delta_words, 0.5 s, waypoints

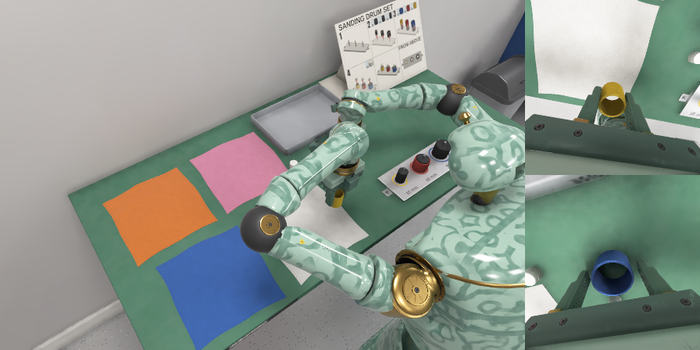R 260 932 878, 0 100 0, 82 0 58, 75. L 197 837 636, 1 100 -1, 81 0 58, 36. Base. Camera 958, 0 76 65, 100 0 0

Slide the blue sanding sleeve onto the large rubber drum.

R right 0 tipaway 0 close 3 L right 0 close 4 B500500500
